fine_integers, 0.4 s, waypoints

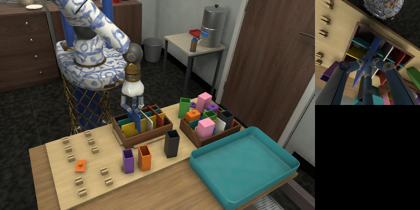R 455 57 139, 5 -2 -100, 3 100 -2, 0, tips 0 -9 146, 6 4 145, -5 5 145. Base. Camera 1154 -259 758, -67 42 -61, 49 87 6
45503,5741,13875,437,30947,-268,0,0,-932,14588,552,447,14524,-472,463,14544,0,0,0

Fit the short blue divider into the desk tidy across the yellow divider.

45950,5748,9292,424,31314,-299,2701,0,1468,12989,-2107,-1234,12151,2224,-1325,11992,-8,11,0
